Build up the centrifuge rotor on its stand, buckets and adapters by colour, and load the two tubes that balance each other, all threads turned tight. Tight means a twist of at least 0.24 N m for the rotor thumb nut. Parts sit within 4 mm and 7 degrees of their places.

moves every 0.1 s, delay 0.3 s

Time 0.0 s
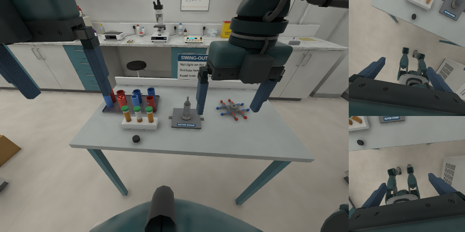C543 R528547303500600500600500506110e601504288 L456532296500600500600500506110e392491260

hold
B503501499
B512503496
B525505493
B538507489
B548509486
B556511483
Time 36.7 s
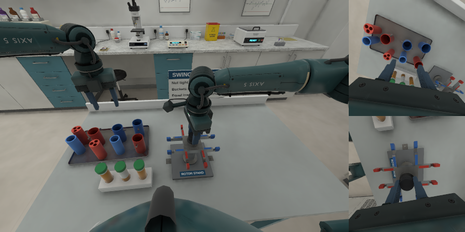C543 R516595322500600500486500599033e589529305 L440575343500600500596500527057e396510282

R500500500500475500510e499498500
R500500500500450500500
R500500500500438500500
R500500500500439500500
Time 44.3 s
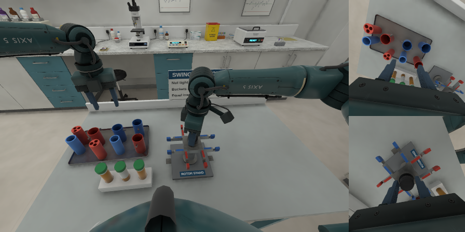C543 R516595322500600499478500402043e590533306 L440575343500600500596500527057e395510282

R500500501500467500500
R500500500500492500500
R500500500500523500500
R500500500500547500500
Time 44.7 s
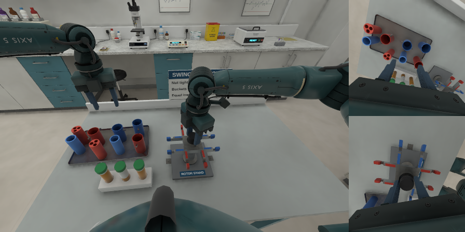C543 R516595322500600500551500414034e590534306 L440575343500600500596500527057e396510282

R500500500500559500500e499496500
R500500500500560500500
R500500500500560500500
R500500500500561500500
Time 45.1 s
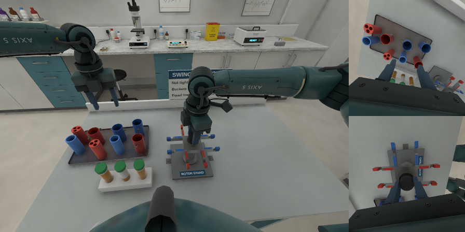C543 R516595322500600500513500401033e590534306 L440575343500600500596500527057e396510282

R500500500500560500500e501495499
R500500500500560500500
R500500500500561500500
R500500500500561500500
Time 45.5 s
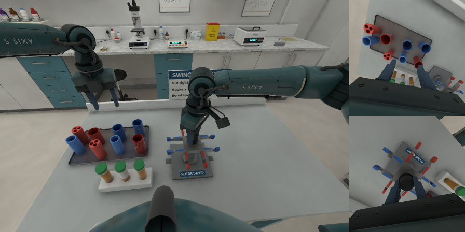C543 R516595322500600500433500426033e590533306 L440576343500600500596500527057e396510282

R500500500500561500500
R500500500500558500500e498495500
R500500500500548500500
R500500500500537500500
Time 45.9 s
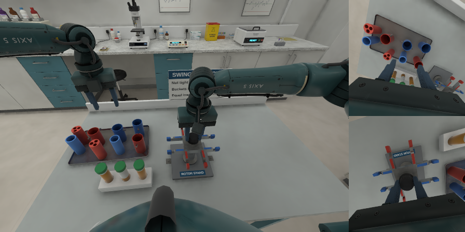C543 R516595322500600500400500492033e590531306 L440575343500600500596500527057e396510282

R500500500500530500500
R500500500500527500500
R500500500500517500500
R500500500500507500500
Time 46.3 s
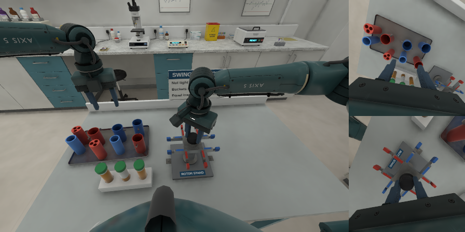C543 R516595322500600500422500563033e590530305 L440575343500600500596500527057e396510282

hold
hold
R500500500500500500490
hold
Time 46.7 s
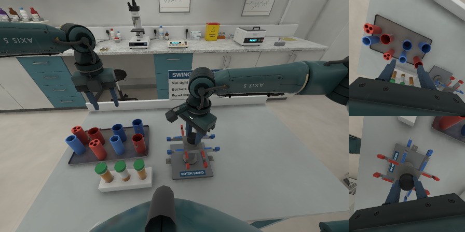C543 R516595322500600500437500577033e589530306 L440575343500600500596500527057e396510282

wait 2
R500500500500502500500
R500500500500512500500
R500500500499522500500
R500500500499518500500
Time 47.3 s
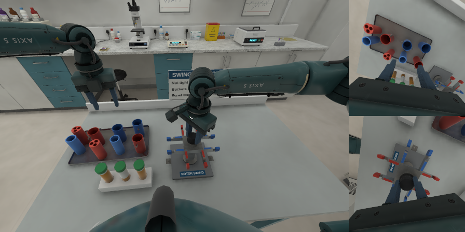C543 R516595322500600500437500577033e589530306 L440575343500600500596500527057e396510282

hold
hold
hold
R500500500500479500510
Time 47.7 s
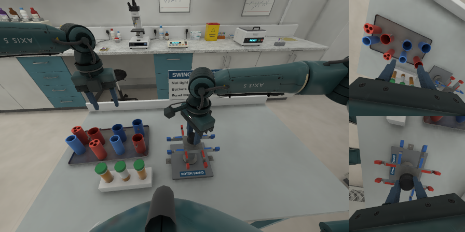C543 R516595322500600500455500589033e589530306 L440575343500600500596500527057e396510282

R500500500500459500500e500500500
R500500500500449500500
R500500500500448500500
R500500500500448500500
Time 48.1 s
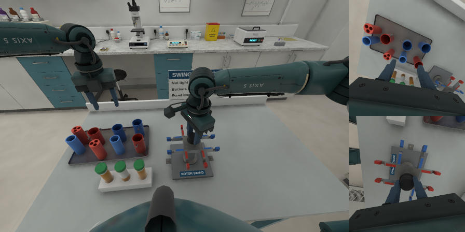C543 R516595322500600501446499584033e590530306 L440575343500600500596500527057e396510282

R500500500500452500487
R500500500500470500500
R500500500500492500500
R500500500500512500500
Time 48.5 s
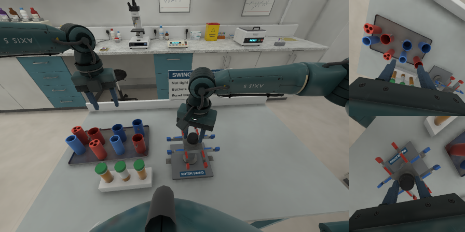C543 R516595322500600500403499526043e590531306 L440576343500600500596500527057e396510282

R500500500500525500500e498495500
R500500500500530500500
R500500500500531500500
R500500500500531500500
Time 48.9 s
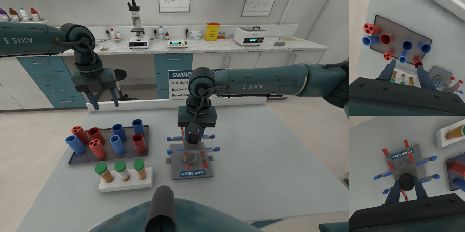C543 R516595322500600500400500507033e590532306 L440576343500600500596500527057e396510282

R500500500500531500500
R500500499500530500500
R500500500500527500500
R500500501500518500500
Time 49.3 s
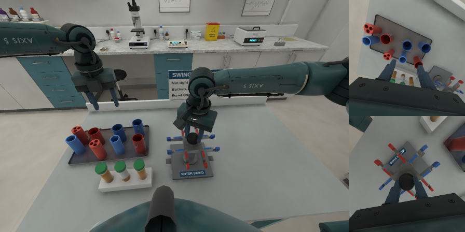C543 R516595322500600500413500549033e589530306 L440576343500600500596500527057e396510282

R500500500500508500500
R500500500
hold
R500500500500501500490
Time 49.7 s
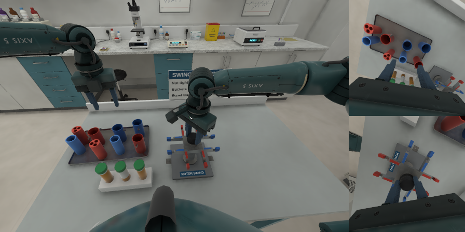C543 R516595322500600500435500576034e589530306 L440576343500600500596500527057e396510282

hold
hold
R500500500500506500500
R500500500500510500500
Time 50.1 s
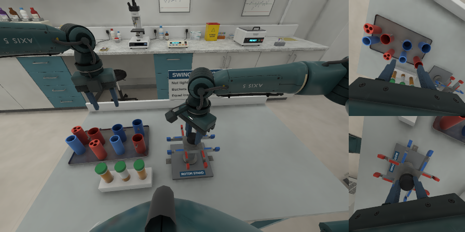C543 R516595322500600500436500577033e589530306 L440576343500600500596500527057e396510282

R500500500500509500500
hold
hold
R500500500500502500515 L492500492500498500493
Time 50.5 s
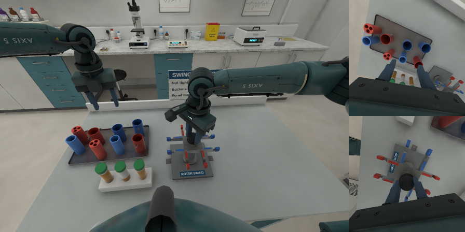C543 R516595322500600500440500580033e589530306 L440576343500600500596500527057e396510282

R500498500 L482500483500496500500
R500490500 L468500470500494500500
R499481500500500500512 L458500461500491500500
R493479502500496500500 L452500455500490500500
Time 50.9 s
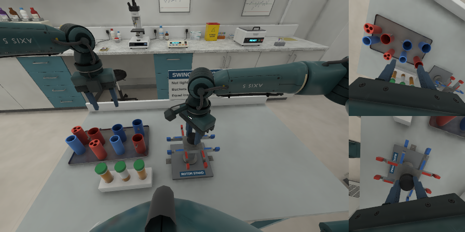C543 R516595322500600500443500582035e589530306 L438576342500600500596500528054e394510281

R483484504500492500500 L451501454499490500500
R466491509500483500500 L450501453499490500500
R449498513500475500500e450498516 L451501454499490500500
R438504516500469500500 L452501455499490500500
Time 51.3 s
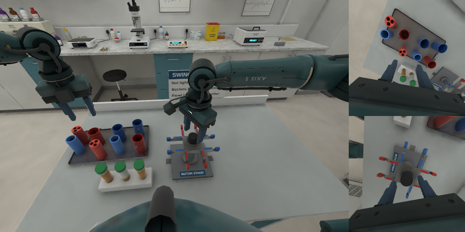C543 R515589322500600500442500582056e588527306 L423575327500600501592500539050e380514265

R436509517500468500500 L456501459499491500500
R435519517500468501500 L468500470499493500500
R436527516500468501500 L480500482499496501500
R442533515500470501500 L491500492499498501500
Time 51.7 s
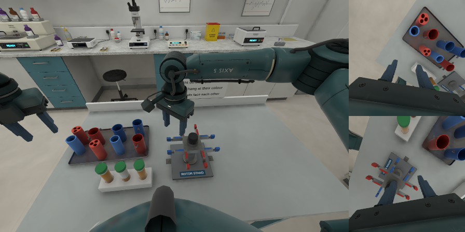C543 R496588327500600500419500559056e570527311 L402576308500600500585499552050e367527242

R451532513501475501500 L497500497
R469525509501484501500
R486516505501493500500
R497508502
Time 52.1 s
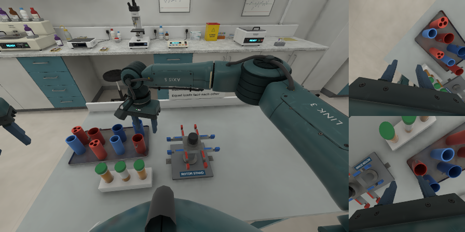C543 R470597333500600499402501518056e542535312 L393576299500600500581500558050e365536231

hold
hold
hold
hold
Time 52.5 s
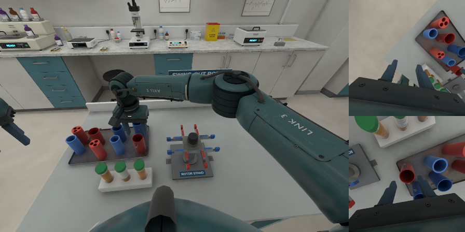C543 R462605335501600499400501503056e532540310 L393576299500600500581500558050e365536231

R499506498
R498513497500501500500
R498518497
R499518499
R500513500
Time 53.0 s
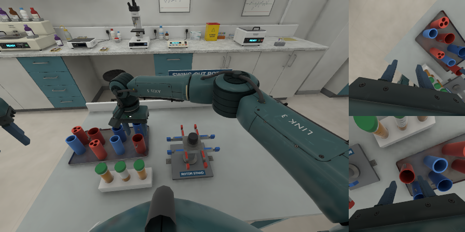C543 R462605335500600500400500504056e532541310 L393576299500600500581500558050e365536231

R500508500
R500503500
hold
hold
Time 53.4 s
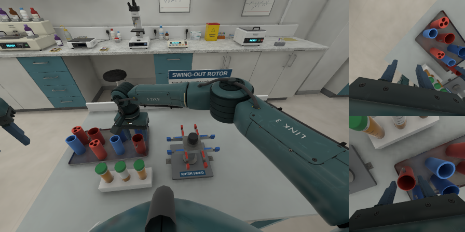C543 R461612334500600500400500504056e531544309 L393576299500600500581500558050e365536231

R501500500500500500483
hold
R500500500
hold
hold
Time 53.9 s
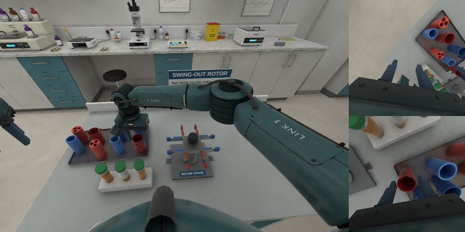C543 R461613334500600500400500504056e531545309 L393576299500600500581500558050e365536231

hold
R500494500500500501493
R500483500500500500504
R502468499500499500500
R505455496500495500500
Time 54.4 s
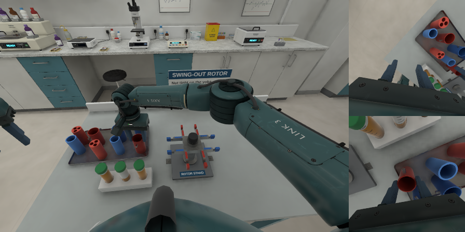C543 R461613334500600500400500504045e531545309 L393576299500600500581500558050e365536231

R516447491500486500500
R532445483500472500500
R546453475500461500500
R553467471500455500500
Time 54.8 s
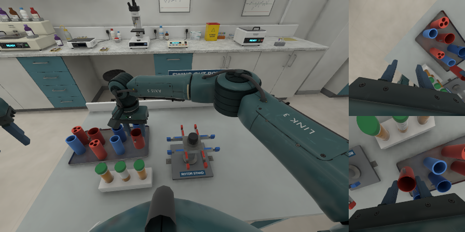C543 R462601333500600500400500502045e534538310 L393576299500600500581500558050e365536231

R555482469499453500500
R557493469499451499500
R557499469500451499500
R557501468500451499500
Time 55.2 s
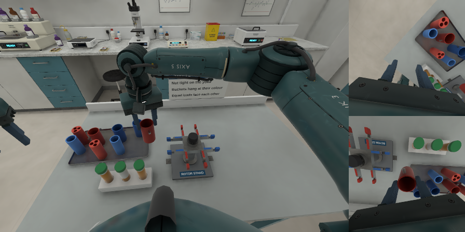C543 R479582325499600501411500454045e554528313 L392576299500600500581500558050e365536231

R553501470499454499500
R546501474499459499500
R534501480499470500500
R519501489499483500500
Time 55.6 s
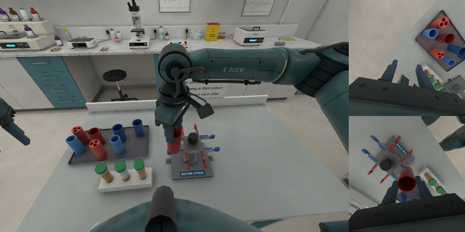C543 R502580312500600501462501408045e578528310 L393576299500600500581500558050e365536231

R507501496e507498496
hold
hold
R500500500500500500500
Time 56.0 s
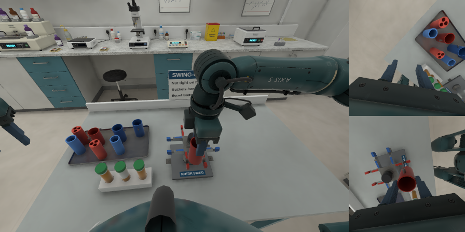C543 R516580304499600500505500400045e592531304 L392576299500600500581500558050e365536231

hold
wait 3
R501509500
R501520500500499500500
R500531500
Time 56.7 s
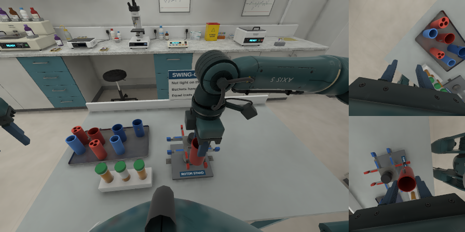C543 R517580303500600500506500400045e593530304 L393576299500600500581500558050e365536231

R500537500
R500535500
R500529500
R500520500
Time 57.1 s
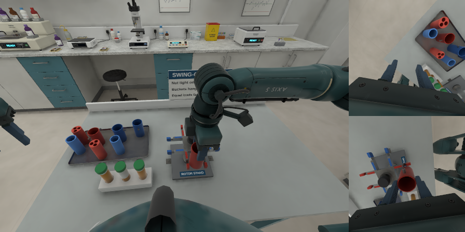C543 R517588303500600500507500400045e593534304 L393576299500600500581500558050e365536231

R500512500
hold
R500501500500500500510
R500500500500500500508
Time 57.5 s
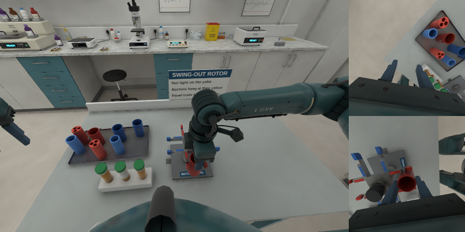C543 R517601303500600500507500400045e593541305 L393576299500600500581500558050e365536231

hold
hold
hold
hold
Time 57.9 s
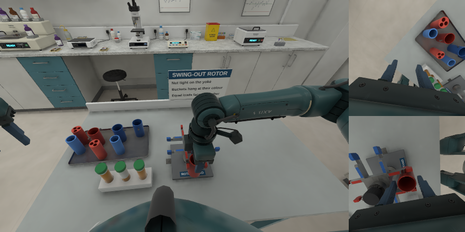C543 R517602303500600500507500400053e593542305 L393576299500600500581500558050e365536231

R500489500 L507504509500497500506
R503476500 L516509519500493500500
R516461499 L528516533500487500500
R532452497 L537523544500483500500e512476551
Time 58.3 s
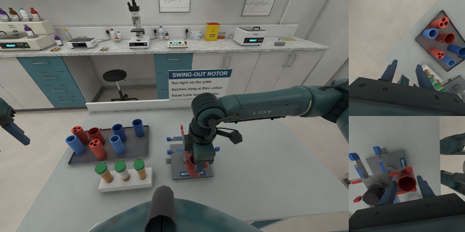C543 R517602303500600500507500400053e593542305 L393576299500600500581500558050e365536231

R549452494 L542529550501481500500e519478560
R560459491 L545532552501481500500e526483564
R565475488 L544532552501480500500
R565490487 L544531552501481500500
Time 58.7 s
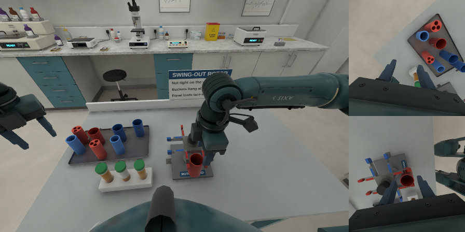C543 R524587303500600500507500400053e600535301 L403582311500600499571501571056e368527245

R565499486 L542530551501481500500
R566500484 L541527548501482500500
R566501482 L532519537501486500500
R564501481 L520512524501491500500
